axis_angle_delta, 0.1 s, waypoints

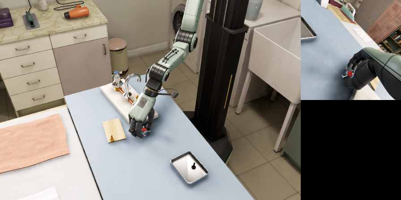R 613 387 26, 0 0 -100, 93 36 0, 42, tips 19 25 149, 31 86 150, 8 87 150, -13 48 79. Base. Camera 1003 1190 957, -36 -67 -65, -88 47 0

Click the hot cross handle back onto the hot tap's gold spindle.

position: 0.0 0.0 -0.4; rotation: 0.59 -0.80 -0.08 0.1; gripper: 3.3; thumb: 0.0 0.4 0.0; index: 0.0 -0.6 0.0; middle: 0.0 -0.6 0.0; ring: 0.0 0.0 0.0
base: 0.0 0.0 0.0
